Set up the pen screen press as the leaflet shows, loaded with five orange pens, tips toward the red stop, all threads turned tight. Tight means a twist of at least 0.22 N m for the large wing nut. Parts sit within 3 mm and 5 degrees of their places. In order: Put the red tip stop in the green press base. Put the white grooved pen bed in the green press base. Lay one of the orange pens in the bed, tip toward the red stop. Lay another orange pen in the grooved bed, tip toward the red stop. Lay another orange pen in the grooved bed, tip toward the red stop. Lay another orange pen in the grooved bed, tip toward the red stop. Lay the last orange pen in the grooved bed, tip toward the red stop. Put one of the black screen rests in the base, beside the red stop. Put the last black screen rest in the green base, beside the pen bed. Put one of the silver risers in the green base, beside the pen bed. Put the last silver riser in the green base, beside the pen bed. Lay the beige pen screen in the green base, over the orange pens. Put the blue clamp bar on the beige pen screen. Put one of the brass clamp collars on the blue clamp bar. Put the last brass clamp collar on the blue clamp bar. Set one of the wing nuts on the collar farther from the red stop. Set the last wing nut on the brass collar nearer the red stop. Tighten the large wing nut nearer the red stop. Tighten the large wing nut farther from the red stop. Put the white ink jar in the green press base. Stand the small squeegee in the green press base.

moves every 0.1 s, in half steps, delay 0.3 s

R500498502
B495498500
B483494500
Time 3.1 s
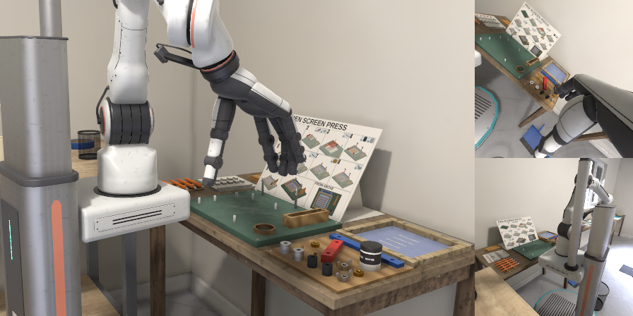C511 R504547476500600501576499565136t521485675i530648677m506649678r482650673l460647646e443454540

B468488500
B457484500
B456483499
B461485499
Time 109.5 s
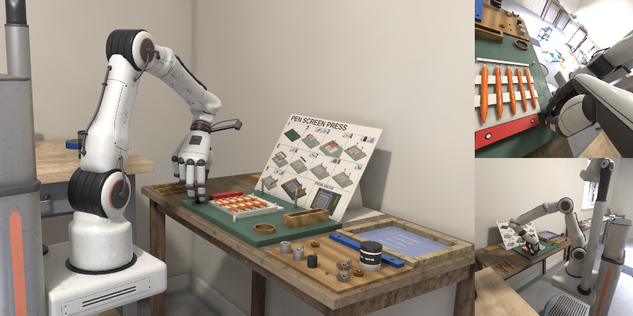C511 R473601624500600501479501402011t521548676i534580678m508580677r486561580l469559572e433495572

Rt500498500i500503500m500503500
Rt500495500i500507500m500506500r500499502l500499502
Rt500495500i500508500m500506501r500500505l501497504
Rt500497500i500506500m501505501r500499506l501497508
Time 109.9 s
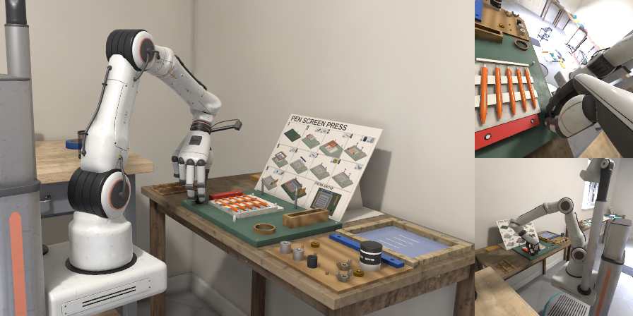C511 R473601623499600501479501402015t521546676i534582678m508582677r486561580l469559572e433495572

Rt500501500r500495506l501499505
R500496498r500496506l500500503
R500482498m500501500r500498506l500500502
R504468494r500501505l500500502
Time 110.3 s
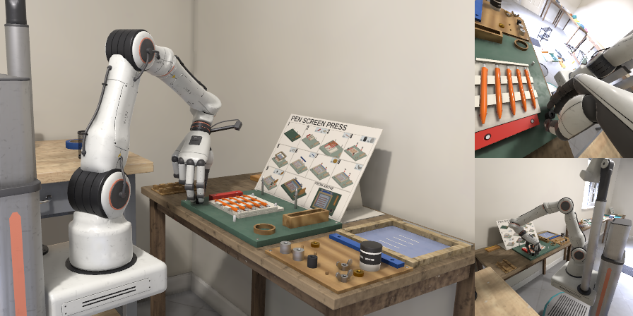C511 R473601623499600501479501402026t521541676i534589678m508588678r486560583l469557575e433495572

R518462473r500500503l501500502
R534462447t500498500i500502500m500502500r500500502l501500502
R549472426l501500502
R558482413l500500502
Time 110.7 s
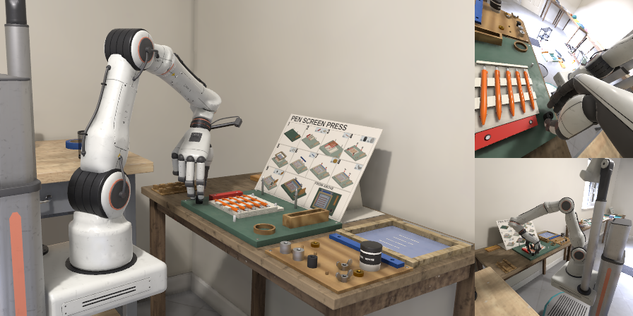C511 R473598623499600501479501402026t521543676i534590678m509590678r486557592l469556581e433495571

R559490407
R557492407l500499501
R561494405
R559496407496500498500
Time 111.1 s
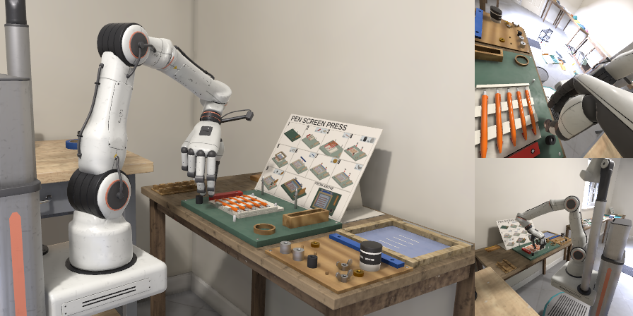C511 R483592609499600502479502402030t521541676i534592678m509592678r486557594l470556583e431492561

R561498407
R561500407
R559500407
R561500405
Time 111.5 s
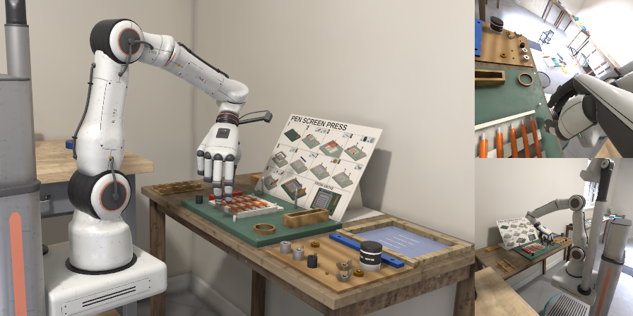C511 R494591591499600502479502402030t521541676i534592678m509592678r486557594l470555584e429490554

R559500409
R561502409
R561502407
R561502405
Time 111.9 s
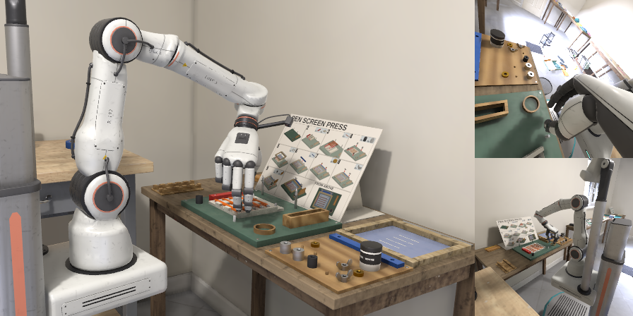C511 R507591571499600502479502402030t521541676i534592678m509592678r486557594l470555584e429490550

R559504407
R559504409
R559506407
R559508409
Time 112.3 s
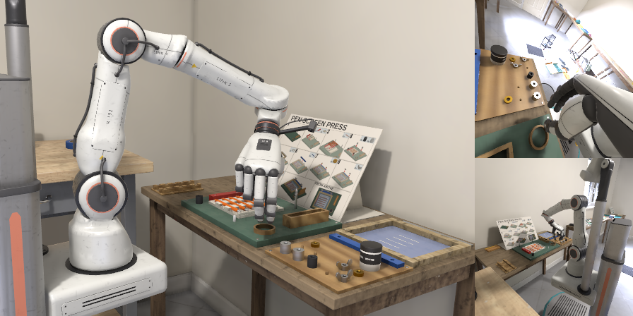C511 R521591549499600502479501402030t521541676i534592678m509592678r486557594l470555584e433491549

R558510411
R554512418
R541514437
R525514462
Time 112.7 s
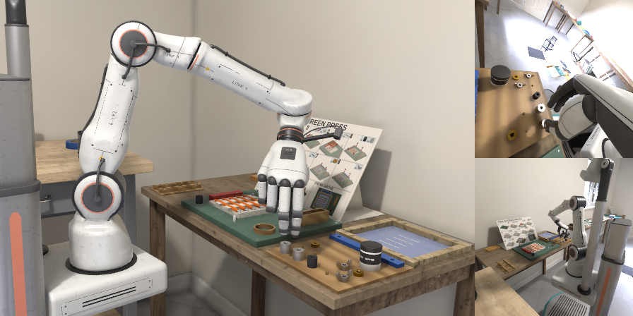C511 R534592529499600502479501402030t521541676i534592678m509592678r486557594l470555584e441492547

R511508483
R504502496
hold
hold
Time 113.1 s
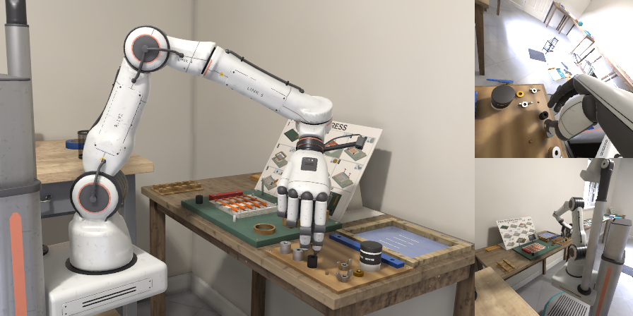C511 R543595515499600502479501402030t521541676i534592678m509592678r486557594l470555584e449494545

hold
hold
hold
R496498502
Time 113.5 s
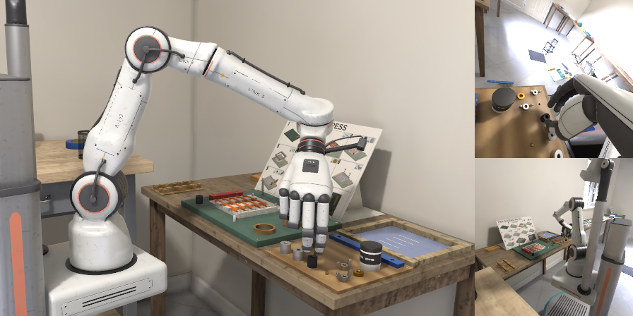C511 R544596515500600501479501402030t521541676i534592678m509592678r486557594l470555584e449495545

hold
hold
hold
R498510502
R498522502
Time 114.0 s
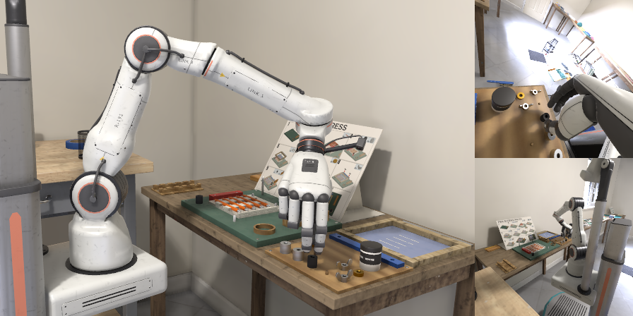C511 R543596515500600501479501402030t521541676i534592678m509592678r486557594l470555584e449494545

R498532502
R498536500
R498524500
R498512500
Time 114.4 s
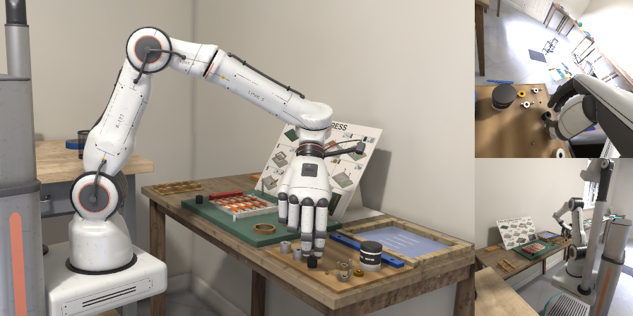C511 R543599515500600501479500402030t521541676i534592678m509592678r486557594l470555584e450495545

hold
R498500500
Rt500502500i500497500m500497500
Rt500505500i500495500m500495500
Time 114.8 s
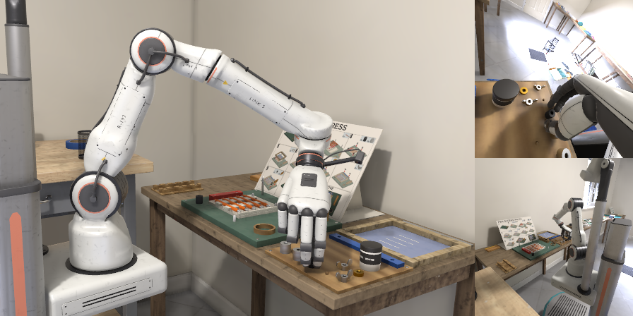C511 R543604515500600501479500402030t521541676i534592678m509592678r486557594l470555584e452496545

Ri500495500m500495500
Rt500504500i500494500m500495500
Rt500504500i500494500m500495500
Rt500504500i500494500m500495500
Rt500504500i500497500m500495500
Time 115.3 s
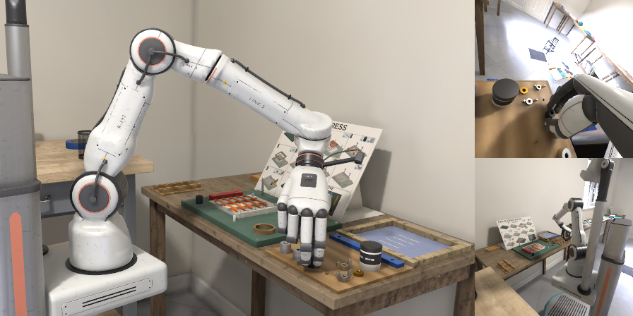C511 R543604515500600501479501402021t521545676i534587678m509587678r486557594l470555584e452496545

Rt500501499i499498499m500499499
Rt500505498i499496498m500498498r500501498l501501499
Rt501509497i499495498m500496497r500500496l501501496
Rt501510497r500500496
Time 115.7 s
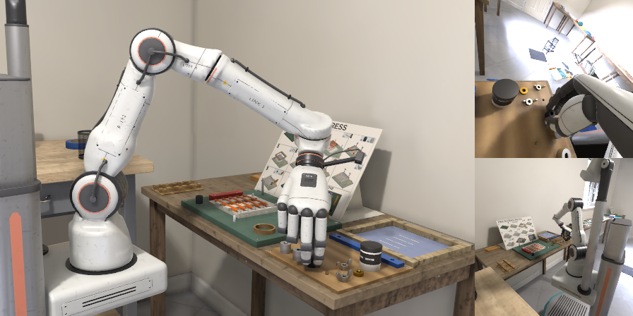C511 R543604515500600501479500402014t521547677i534583679m509583679r486557594l470555584e452496545

Rt501509498r500500496l501501496
Ri499495499r500500496l501501496
Rr499500496
Rr499501496l500501497
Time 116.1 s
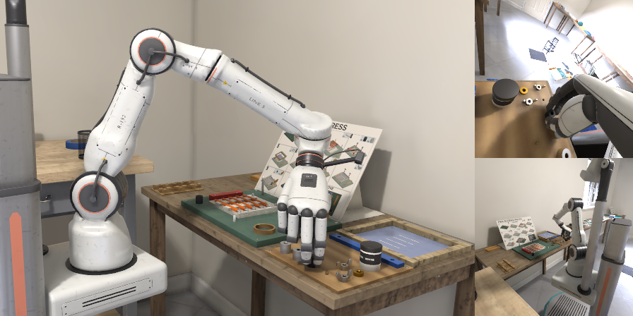C511 R543604515500600501479500402013t521549676i534583678m509583677r486557590l470556581e452496545

R498496500r500501496l500501497
R498482502
R496464504500498500500r500501496l500501497
R485440519500494500500
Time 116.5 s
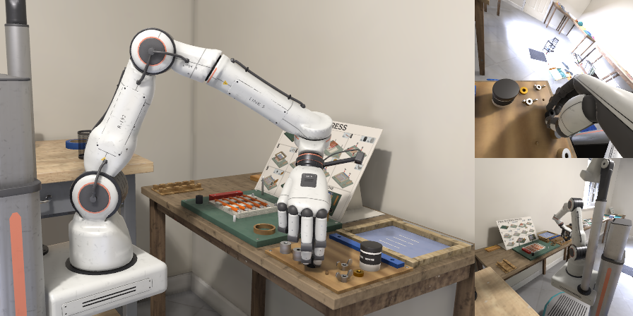C511 R543604515500600501479500402013t521549676i534583678m509583677r486557586l470557577e452496545

R473424538500488500500
R458432561498478500500t502508498r499502499l500501499
R448454578498472500500
R442476587500472502500
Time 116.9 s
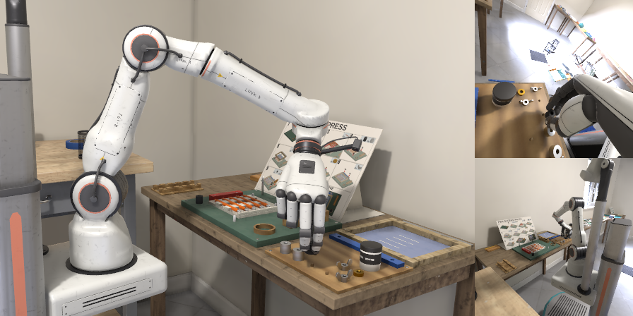C511 R541594518500600501482501402012t521549676i534583678m509583677r486558581l469559573e448494545

R441488591502470502500i498494498r500502499
R439500593502468502500
R439506593502468502500
R439512593502468502500
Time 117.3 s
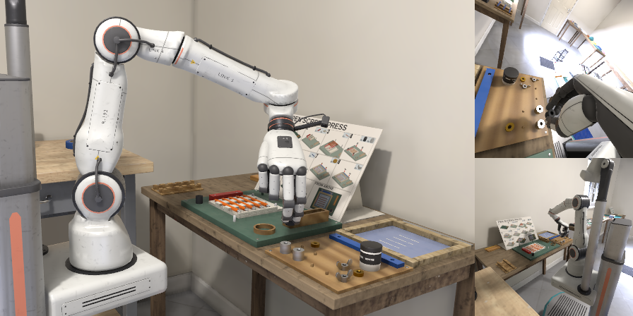C511 R530586535500600499502499400012t521549676i534583678m509582677r486560580l469560573e431490546

R439516593502470502500
R439522593502470502500
R441524591502470502500
R442526589502468502500
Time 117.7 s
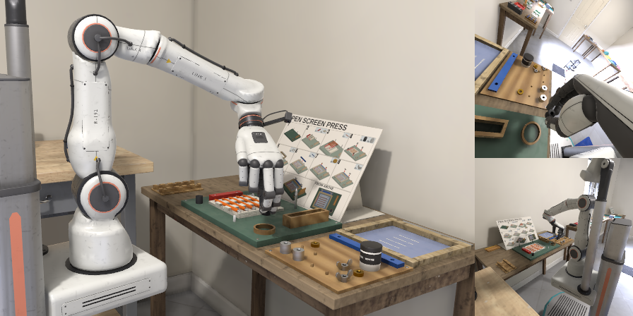C511 R517587555500600499525499403012t521549676i533583678m509582677r486561580l469560572e418489543

R448526580504472504500
R459520563504478504500
R475514540504486502500
R487508519
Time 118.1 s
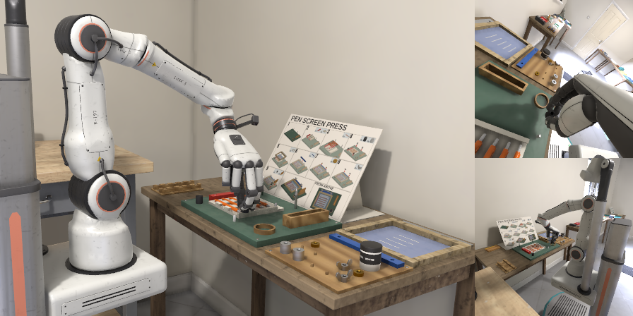C511 R506591572501600498544498410012t521549676i533583678m509582677r486561580l469560572e414490539

hold
hold
hold
hold
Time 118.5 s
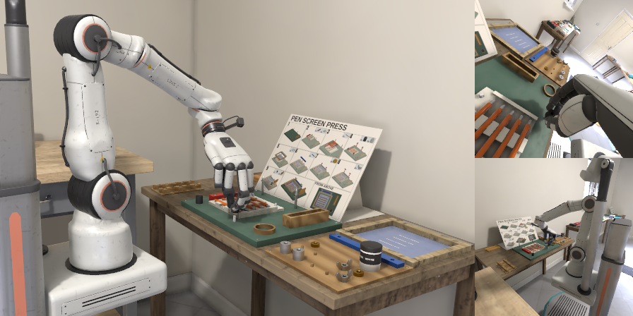C511 R500595582500600499554499416012t521549676i533583678m509582677r486561580l469560572e414490538

R500506500
R498512500
R498516500t502508498i499494498m499497500
R500514500
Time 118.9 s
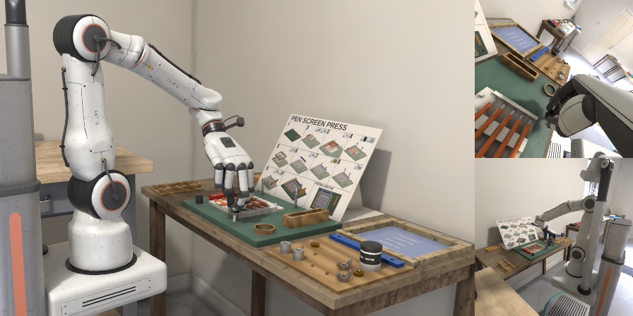C511 R500595582500600500554500416012t521549676i533583678m509582677r486561580l469560572e414490538

R500518500
R500522500
R500518500
R500510500
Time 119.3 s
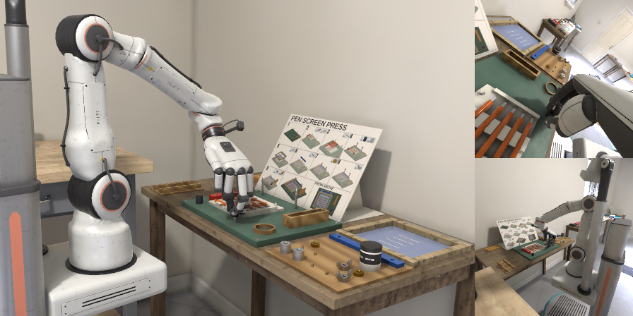C511 R500598582500600500554500416012t521549676i534583678m508582678r486561580l469560572e415490539

hold
hold
hold
Rt502506499i499496499m500498499
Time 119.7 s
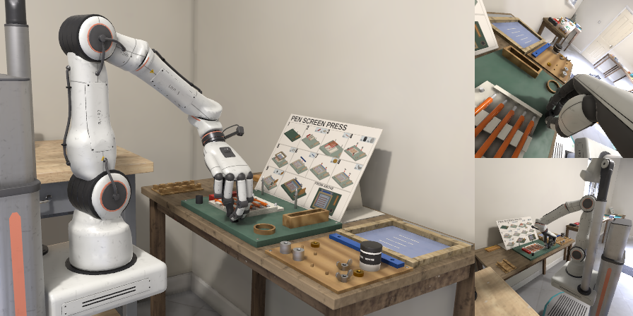C511 R500602582500600500554500416012t521549676i534582678m508582678r486561580l469560572e416489540

Rt501502500i500499500m500499500
Rt500499500i500501500m500501500
Rt500499500i500501500m500501500
Rt500498500i500502500m500502500
Rt500497500i500503500m500503500
Rt500495500i500507500m500507500r500499502l500499502
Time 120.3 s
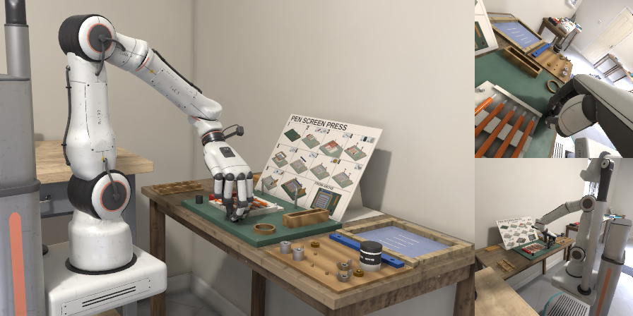C511 R500601582500600500554500416014t521548677i534584679m508583678r486561580l469560572e416489540

Rt501497500i500505500r500500505l499500504
Rr500498505l500498505
R500500498r500495506l502497508
R500498498i500500499m501500499r500496506l502496505
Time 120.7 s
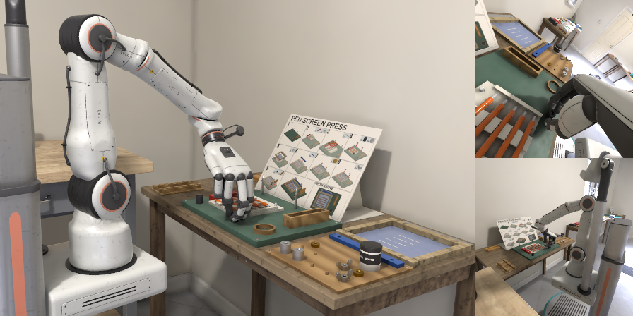C511 R500602582500600500554500416023t520544676i534589679m508588678r486560581l469559573e416489540

R500484498r500498505l501499503
R504468494500498500500r500500503l500500503
R516454475500490500500r500500503
R530450452500480500500t500496500i500503500m500503500
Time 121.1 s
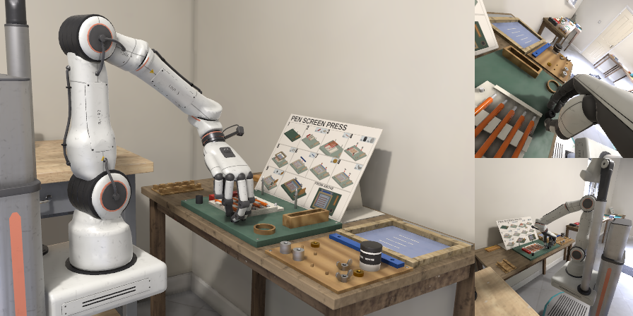C511 R500602582500600500554500416026t521543676i534590678m508591678r486556588l470556581e416489540

R545460430500472500500i500504500m500504500r500501502l501499501
R554478416498468500500t500496500r500501502
R558492411498466500500
R557498407498466498500
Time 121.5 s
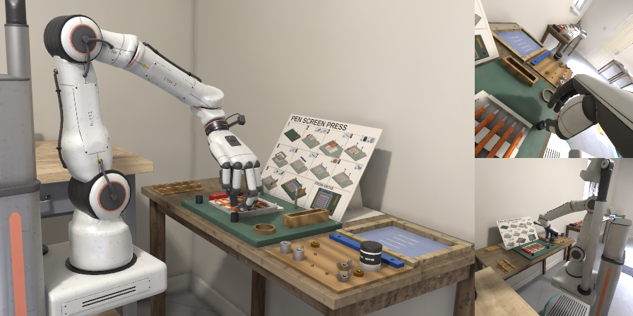C511 R504592575499600501563501422029t521541677i534591678m509592677r486556592l469556584e409490535

R555504410500466496500
R556510412500466496500
R558514411498466496500
R554514418498468496500
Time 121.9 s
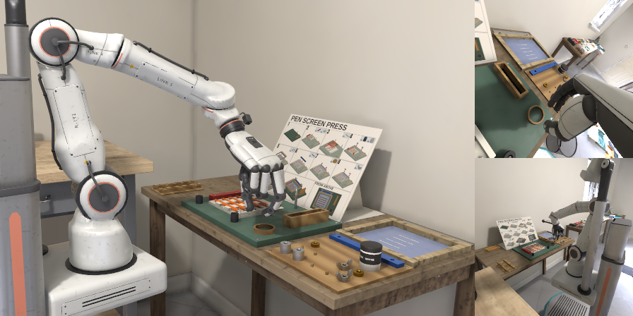C511 R517590556498600501581502441034t521539677i534594678m509594677r486557594l470555584e398492535

R548514422498472496500
R543514431500476496500
R540512439500478496500
R530510452498484496500
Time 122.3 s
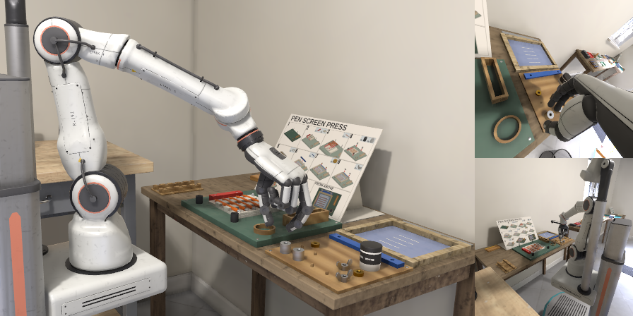C511 R529593538497600501593503464034t521539677i534594678m509594677r486557594l470555584e400491543

R522506466498490496500
R509504485
R502502496500498498500
R498500500
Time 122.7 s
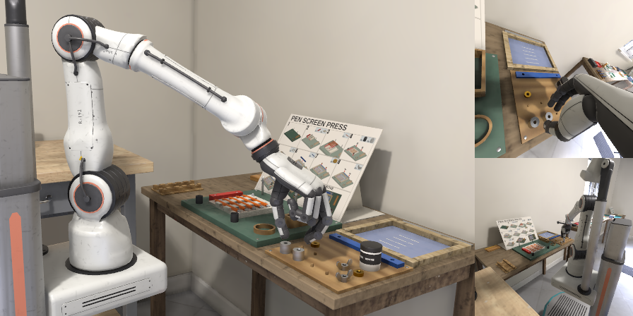C511 R536595527498600500597502477034t521539677i534594678m509594677r486557594l470555584e410490545

hold
hold
R498510500500502498500
R496520498
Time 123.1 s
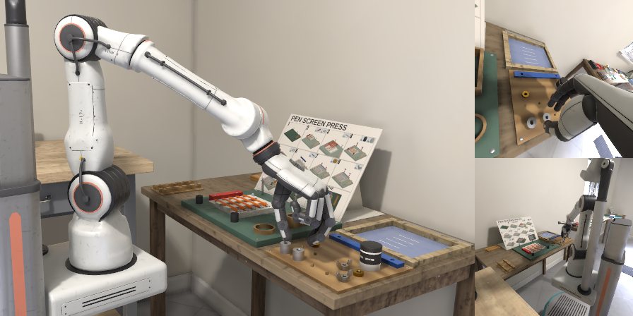C511 R537596525499600500598501480034t521539677i534594678m509594677r486557594l470555584e412490545

R496532498
R498536500
R500528500
R500514500
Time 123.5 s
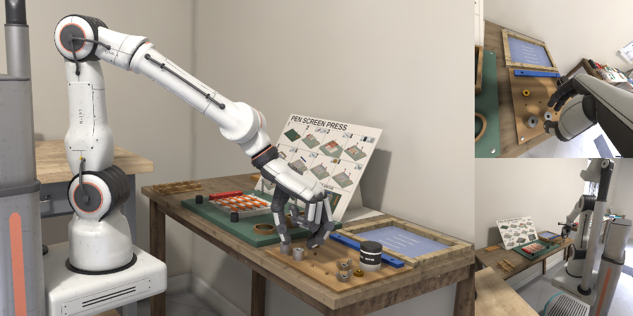C511 R537599525500600500598500479034t521539677i534594678m509594677r486557594l470555584e412490545

hold
hold
Rt500503500i500498500m500498500
Rt500506500i500496500m500496500
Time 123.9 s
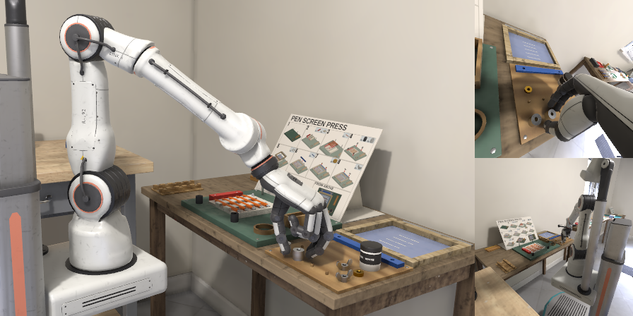C511 R537604525500600500598500479034t521539677i534594678m509594677r486557594l470555584e415489545

hold
Rt500505500i500496500m500496500
Rt500504500i500496500m500496500
Rt500504500i500496500m500496500
Rt500504500i500496500m500496500
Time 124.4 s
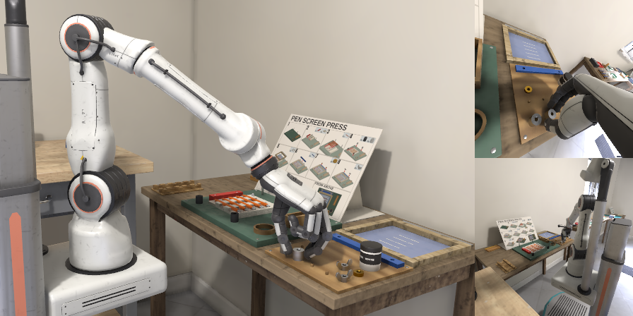C511 R537604525500600500598500479025t521544677i534590678m509591677r486557594l470555584e415489545

Rt500499500i500496500m500501500
Ri500496500m500501500
Rt500504499i499500500m500498500
Rt501511498i499499500m499495499r500501497l500501498
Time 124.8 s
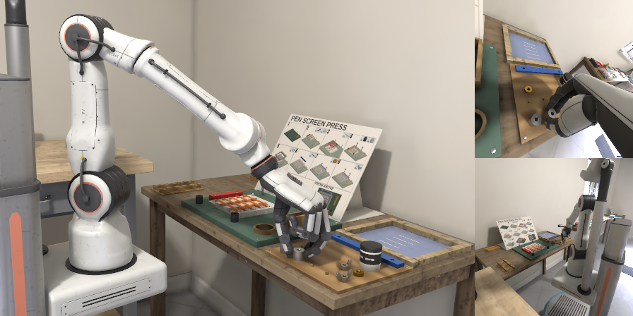C511 R537604525500600500598500479019t521547677i534586678m509587678r486557594l470555584e415489545

Rt501509498i499499499r500500496l501500496
Rt500506499r500500496l501501496
Rt500506498i500496498r500500496l501501496
Rt500508498m500495498r500500496l501501496
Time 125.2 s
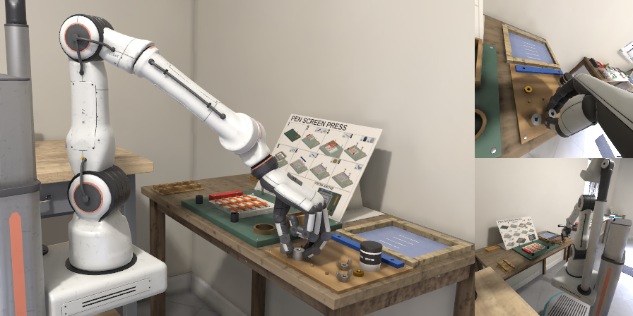C511 R537604525500600500598500479017t522548677i533585678m509587678r486557592l470556583e415489545

Rr500500496
Rt500509497m500495498r499501496l500501497
R500498500r499501496l500501497
R500484502t500510497i499496499r500501496l500501497
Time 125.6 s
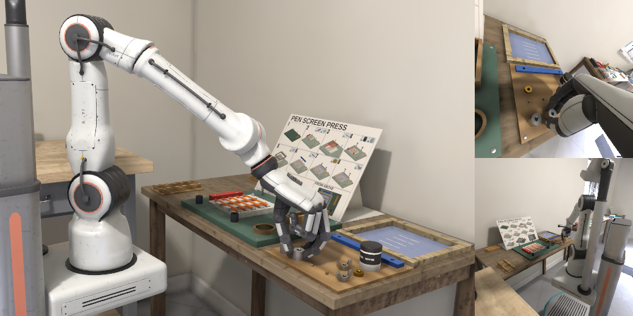C511 R537604525500600500598500479016t521548677i534584677m508587678r486557587l471557578e415489545

R507470510500498500500m500494498r500501497l500501497
R521458535500494500500r500502497
R535454562500488500500l500501498
R536458586500486500500t501511497i499495499m500493497r499502499l500501499
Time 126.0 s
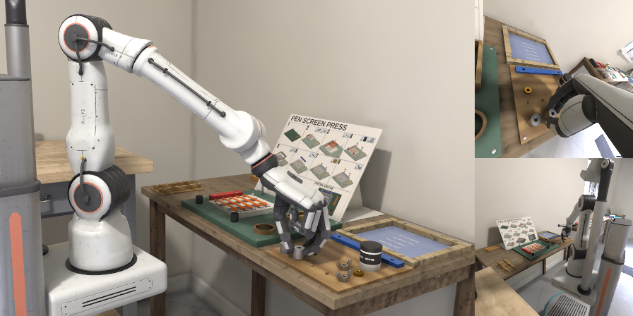C511 R537603525500600500598500479016t521548676i534584677m509587678r486558583l470558575e414489545

R529466598500484500500t501512497r499502499
R522472605500484500500
R514474609502486500500
R506480610502486500500
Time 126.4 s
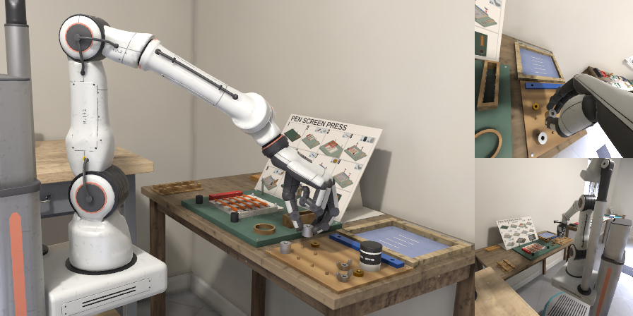C511 R544593540500600499599500487016t521548676i534584678m509587678r486560580l469559572e414489544

R500482612502486500500
R494484611504486500500
R490484607504488500500
R486486611504488500500
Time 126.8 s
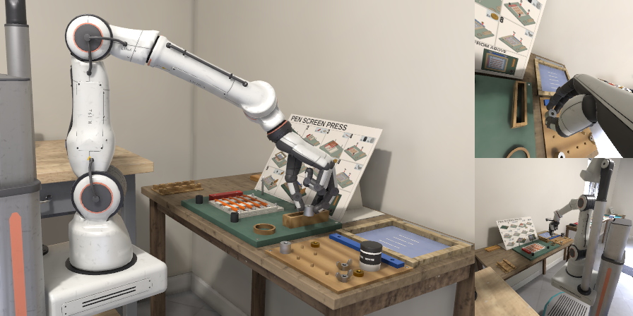C511 R546588563500600498600500498015t521548676i534584678m509587678r486561580l469560572e417489544

R482488610502486500500
R478488610502486500500
R476488608504488500500
R472490606504490502500
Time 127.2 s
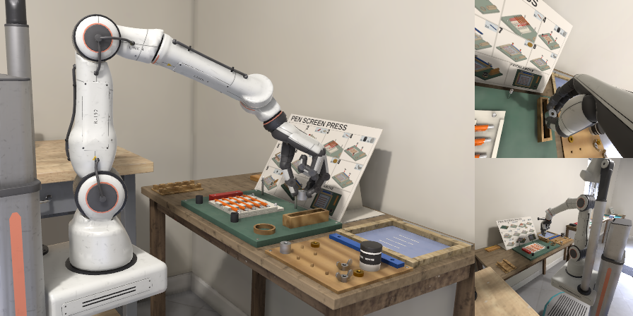C511 R545585584500600499600500506015t521548676i534584678m509587678r486561580l469560572e419489544

R470492607502488502500
R466494607502488500500
R464494605502490500500
R462494603502490502500
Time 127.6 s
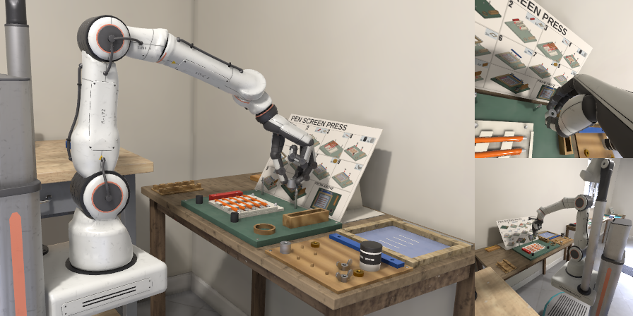C511 R540582607501600499599500515015t521548676i534584678m509587678r486561580l469560572e423489546

R457498601502488502500
R457502595502488500500
R457502591504490500500
R467506565504494502500
